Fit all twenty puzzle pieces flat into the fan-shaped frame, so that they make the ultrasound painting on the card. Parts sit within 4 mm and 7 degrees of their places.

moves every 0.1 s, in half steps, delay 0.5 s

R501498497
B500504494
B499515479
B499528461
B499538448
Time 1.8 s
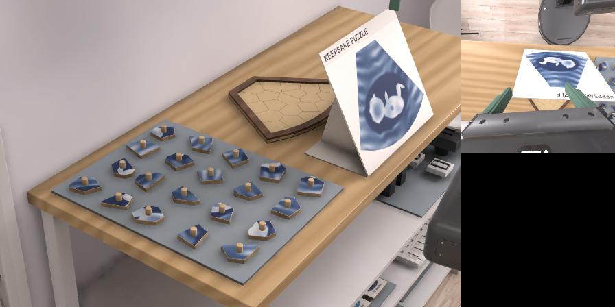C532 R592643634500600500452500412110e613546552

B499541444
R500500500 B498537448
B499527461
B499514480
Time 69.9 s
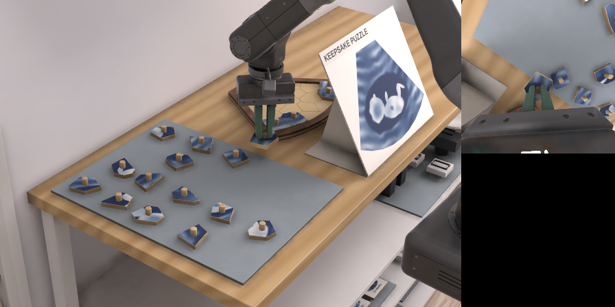C532 R519699592501600499400501493011e557567547

R525512580501538501500
R520514554501526501500
R513514532501516499500
R506508514501508499500
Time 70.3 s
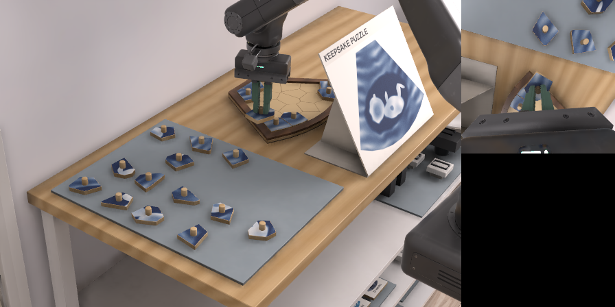C532 R519699617500600499405500531011e557575561

hold
R501498499
hold
hold
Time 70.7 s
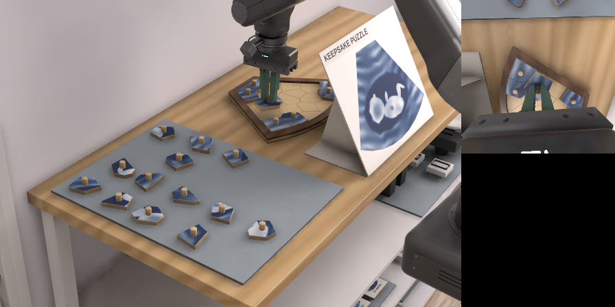C532 R524702632500600499416500554011e558582571

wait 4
R501506499
R501514499
R501518499
R500518497
R500514497
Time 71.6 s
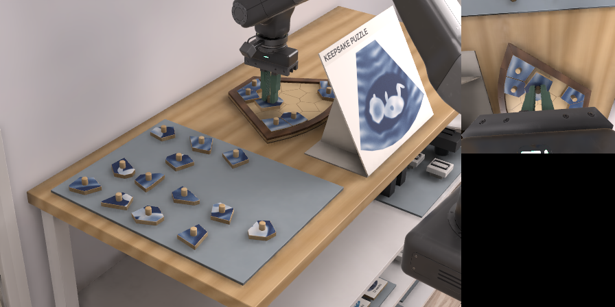C532 R524703634501600500417501555011e558583573

R500512497
R500508494
R500506492
R500504492
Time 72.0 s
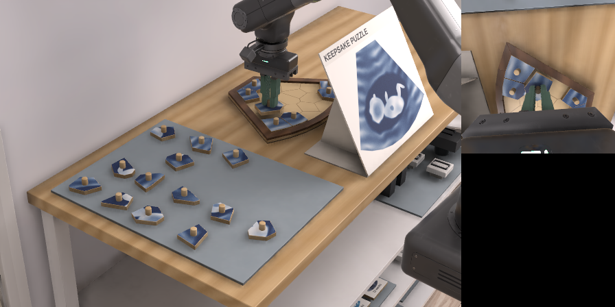C532 R524706634501600500417501555011e557585574

R501504496
hold
hold
hold
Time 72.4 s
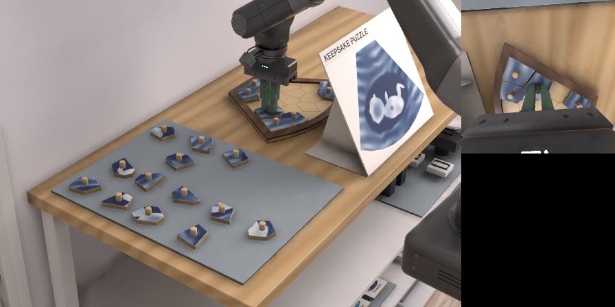C532 R524709633501600500417501555011e557586574

R501500499500500500513
hold
hold
hold
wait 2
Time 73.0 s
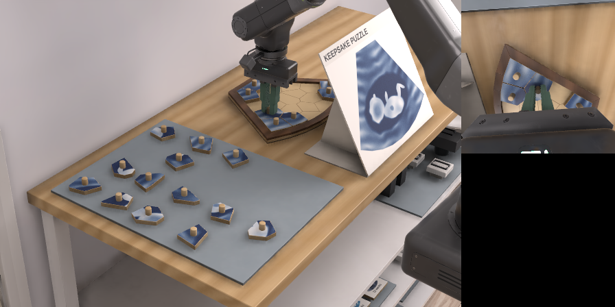C532 R524709633500600500417500555011e556586574

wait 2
R500486497
R499474496
R493468490
R481470479500500500513
R461474459500502500500
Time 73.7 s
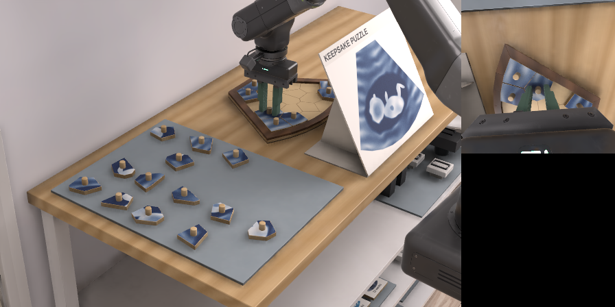C532 R524710633501600500417501555024e556586574

R443480441500504500500
R426486424500504500500
R414492410500504500500
R409496405500506500500
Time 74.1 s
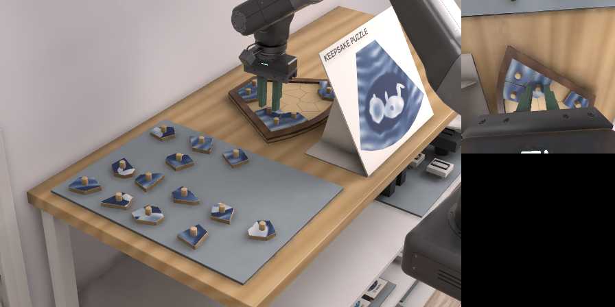C532 R523705632500600500417500555024e557584572

R409498405500506500500
R407500406499506501500
R410504409499506501500
R420508419
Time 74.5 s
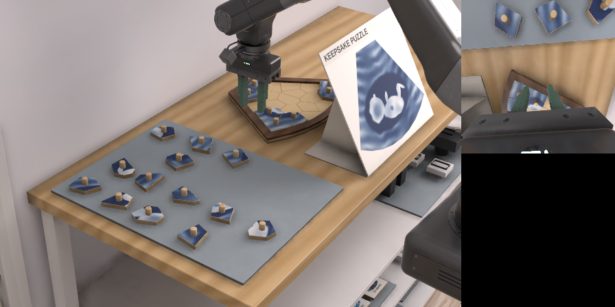C532 R512701620501600500418500557037e552581564

R434512430501504501500
R454514449
R471514469499502501500
R487508487
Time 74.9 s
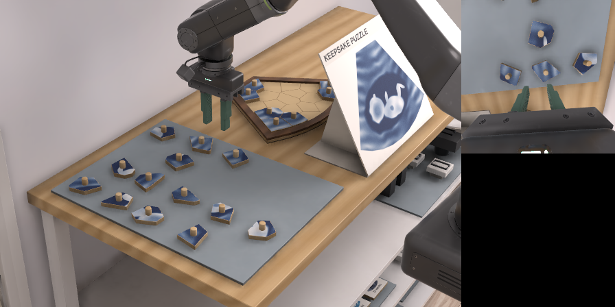C532 R492701600501600500421501561037e543582552

R499502496
hold
R503498500
hold
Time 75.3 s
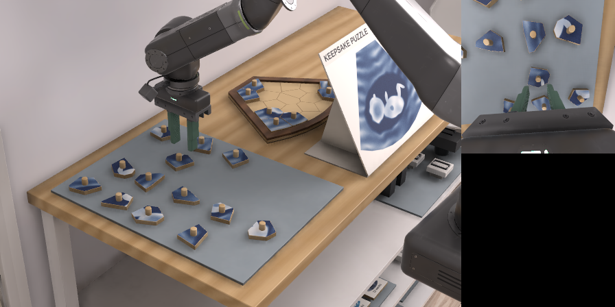C532 R477704585501600501422500563037e535586543

hold
R503508500
R503516500
R503520500
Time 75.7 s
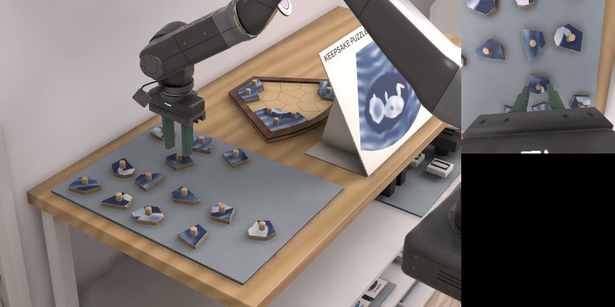C532 R475705583500600500423500563037e534587543

R503518500500500500464
R503512500
hold
hold
hold
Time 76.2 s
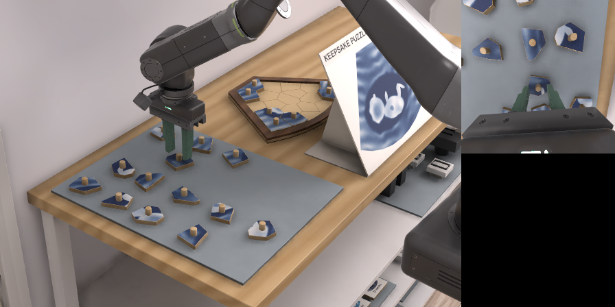C532 R475707583500600500423500563037e533588543

hold
hold
hold
R503486500
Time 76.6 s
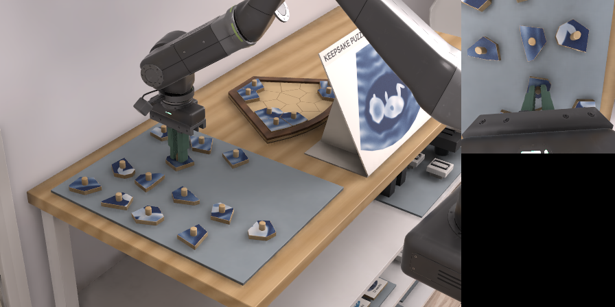C532 R475710583500600500423501563011e532590543

R503474500
R509464508500494500500
R519460518500484500500
R534462537500470500500
R550470555500456500500
R564480572500440500500
R576488583500430500500
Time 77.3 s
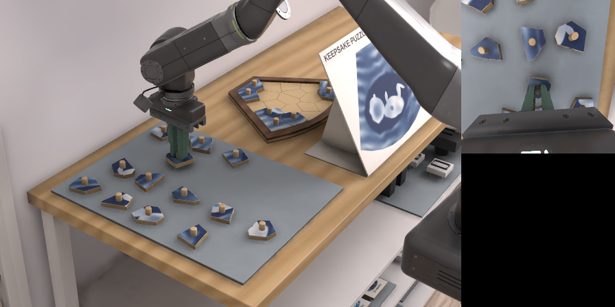C532 R475707583500600500423500563011e533588543

R581494588500426500500
R581496588500424500500
R581500586500424500500
R580500587501424499500
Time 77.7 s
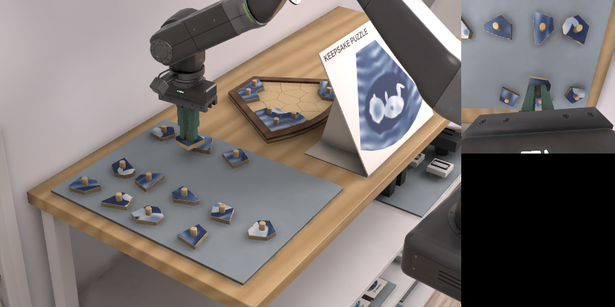C532 R482700591500600500411500546011e539583546

R580498587501424499500
R580498587500424500500
R580498587500424500500
R580498587501424501500
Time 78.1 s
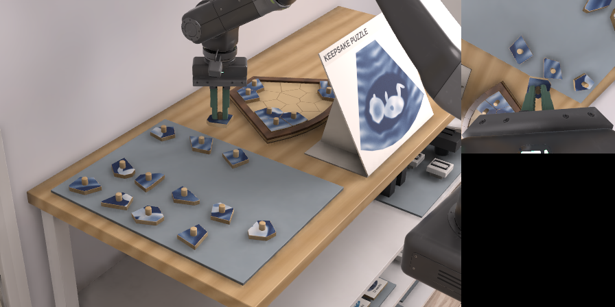C532 R498698609500600500400500493011e547581557

R580498587503424500500
R580500587501424499500
R578502586501424499500
R577504584500424500500
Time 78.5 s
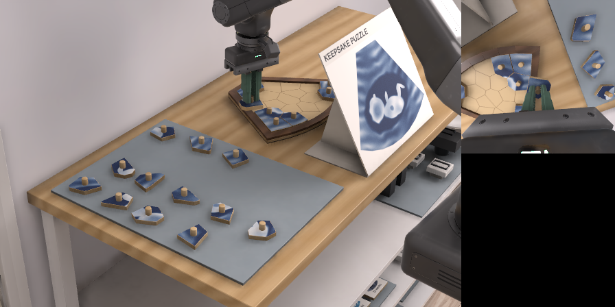C532 R517699631500600499423500436011e557582571

R570508574500432500500
R558510563500444500500
R541512544503460500500
R526514525503476500500
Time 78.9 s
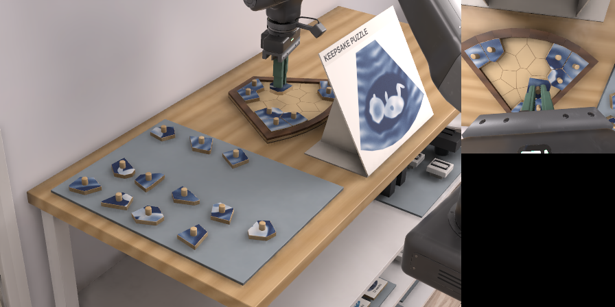C532 R534699650500600500470500405011e566587582

R510508510501488499500
hold
hold
hold
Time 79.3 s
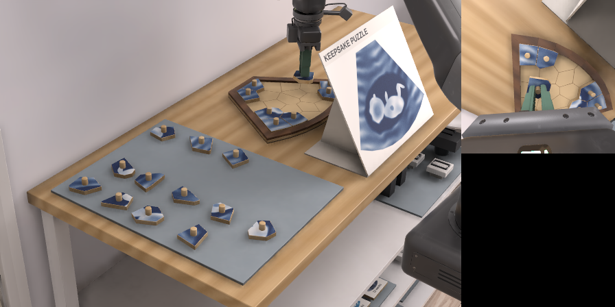C532 R547700664500600499512499401011e571592590

hold
hold
R500496497
hold
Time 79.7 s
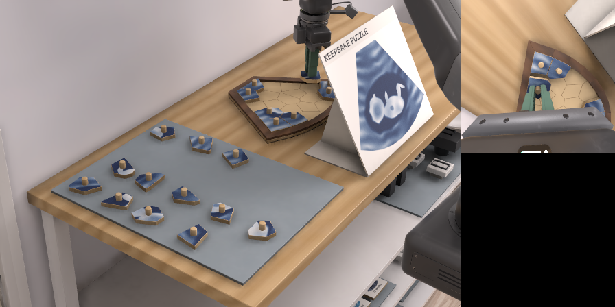C532 R550703668500600500524500403011e572594592

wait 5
R500506497
R499514496
R499520496
R500518497
R500514497
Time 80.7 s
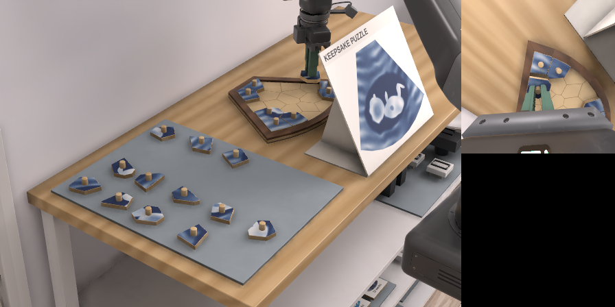C532 R550702668501600500523500403011e572594592

R501510499501500501500
R503508500
R508506500
R507504499
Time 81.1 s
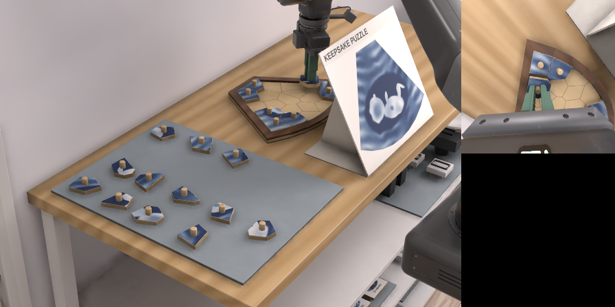C532 R550706667501600500523500403011e572596593

R503502497
hold
hold
hold
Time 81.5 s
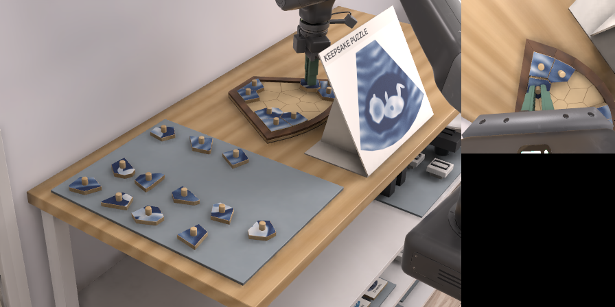C532 R551709668500600500523500403011e571597594

R501500499500500500512
hold
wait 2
R500498497
hold
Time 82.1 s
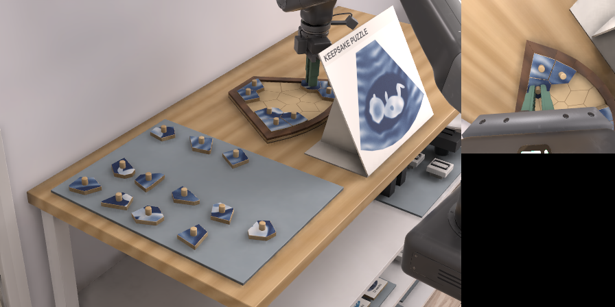C532 R551709668500600501523501403011e572597594

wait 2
R500486497
R499474496
R491468489500502500500
R481470479500506500514
R464472459500510500500
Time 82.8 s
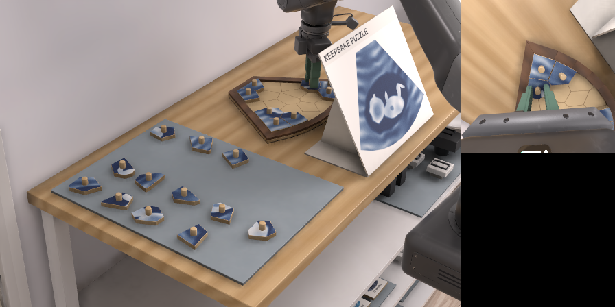C532 R551710668500600500523500403023e572598594

R447478442500514500500
R429484424500518500500
R419492412500520500500
R413494406500522500500
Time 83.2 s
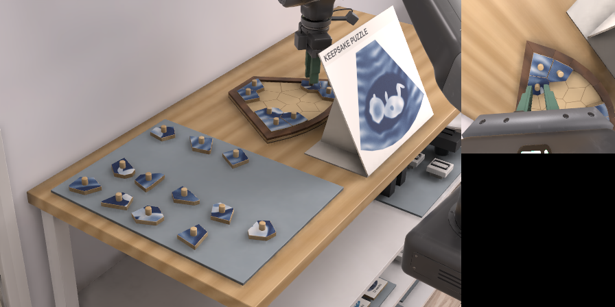C532 R551706667500600500523500403023e572595592

R413496406500522500500
R412498407499522501500
R412498407499522501500
R412498407500522500500
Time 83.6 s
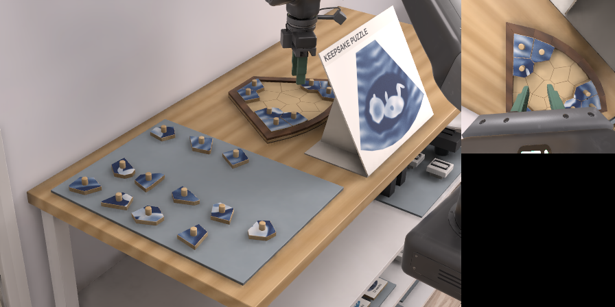C532 R540701656500600500513500401037e567589585

R413500406500522500500
R414502407499522501500
R416504409499522501500
R424508417500520500500
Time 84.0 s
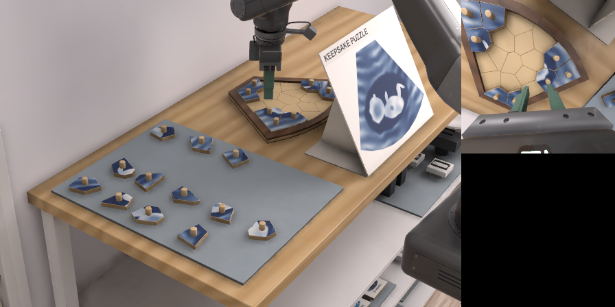C532 R521701636500600501496501400037e557584573

R437512433500516500500
R456514454499512501500
R473514471
R489508486499502501500
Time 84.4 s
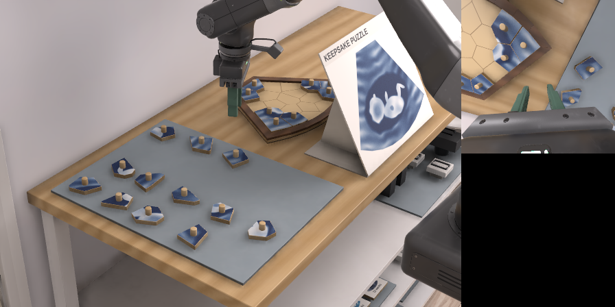C532 R502701616500600501480501402037e548583561

hold
hold
R503498500500500500500
hold
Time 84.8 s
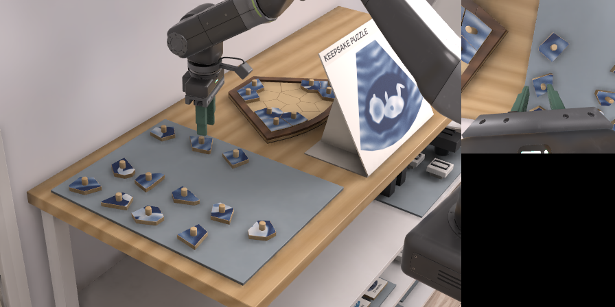C532 R488704602500600501468501405037e540586553

R501504499
R503514500
R501520501
R501520501
R501514499500500500463
R503508500
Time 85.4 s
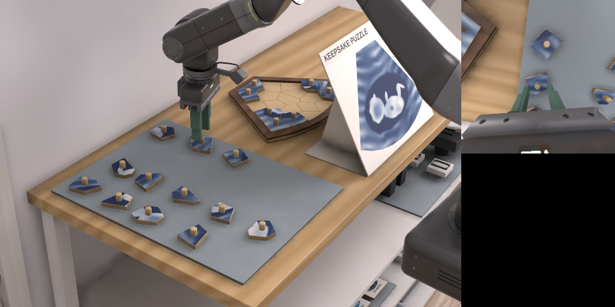C532 R486705600500600500467500406037e539586552

hold
hold
R501498499
hold
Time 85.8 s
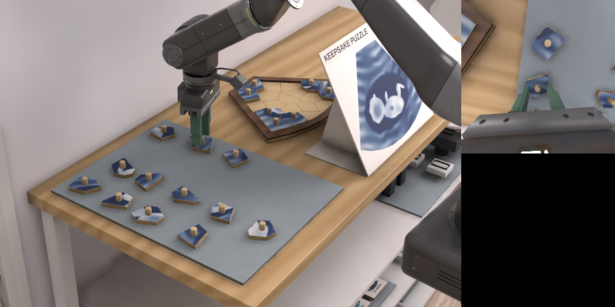C532 R486709600500600500467500406037e538589553

hold
hold
hold
hold
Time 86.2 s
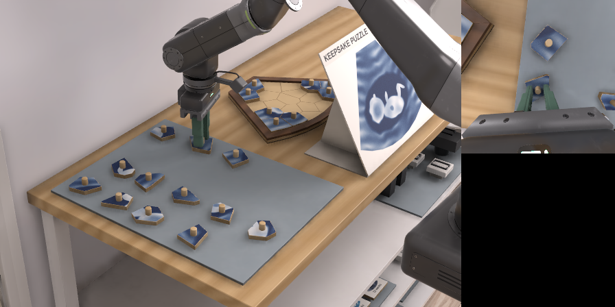C532 R486710600500600500467500406012e537589554

R503498500
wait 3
R503486500
R503472503
R507462510
R514460523
R529464545500498500500
R542472566
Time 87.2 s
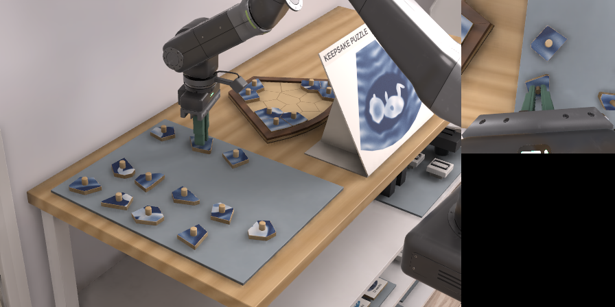C532 R486710600500600500467500406011e537589554

R554480587500496500500
R563486601
R567494608500496500500
R567498608500494500500
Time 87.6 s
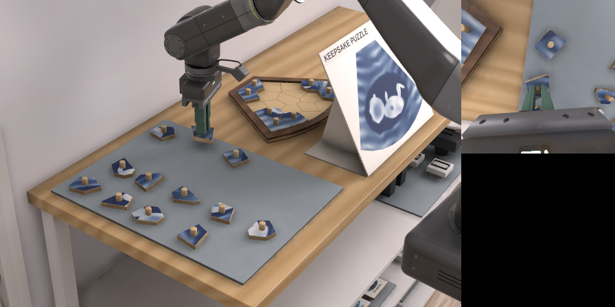C532 R488703603500600500467500406011e541586554

R567500608501494499500
R566498610503496500500
R567502608501496501500
R564504606501494501500
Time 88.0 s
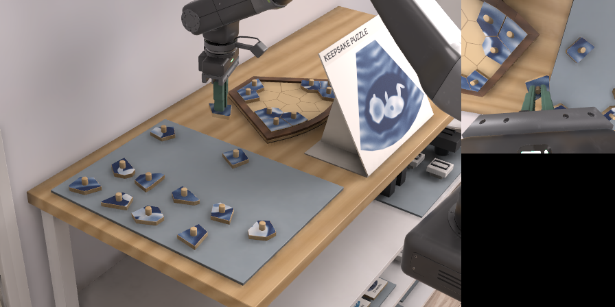C532 R498699620500600500469500405011e547586563

R557508593
R547512577501496499500
R534514553
R521514532
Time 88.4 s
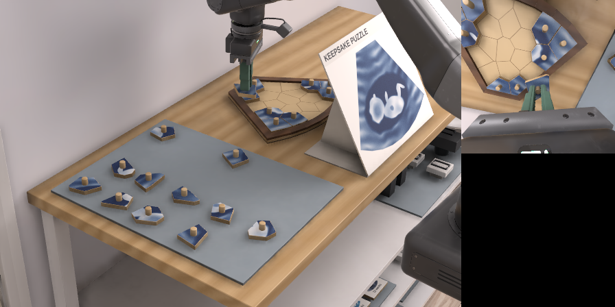C532 R512699644500600500473500404011e554591577

R510506515
hold
hold
hold
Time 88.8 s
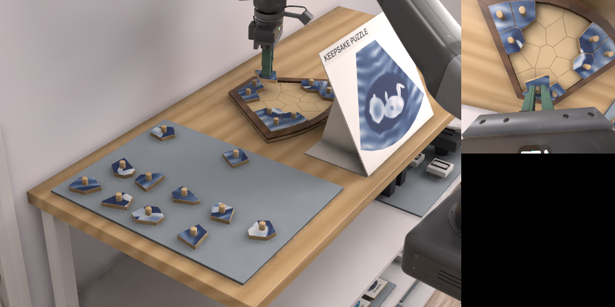C532 R525700665500600500476500403011e560601589

hold
hold
R499498496
hold
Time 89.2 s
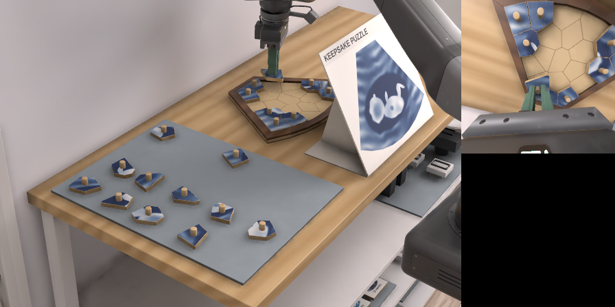C532 R528703670500600500476500403011e561605592

hold
hold
hold
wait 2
R500504497
